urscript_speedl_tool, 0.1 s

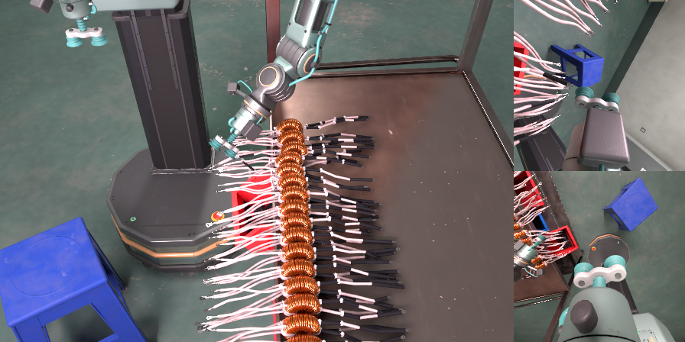R -348 477 849, 0 100 0, -100 0 0, 40. L -110 733 805, -65 62 -43, -60 -77 -21, 40. Camera 847, -3 70 71, 100 4 0

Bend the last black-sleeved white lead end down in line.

speedl(in_tool([0.000, 0.000, 0.000, 0.00, 0.00, 0.00]), a=5) # right
rq_move(0) # right
speedl(in_tool([0.010, -0.054, 0.001, 0.00, 0.00, 0.00]), a=5) # left
rq_move(0) # left
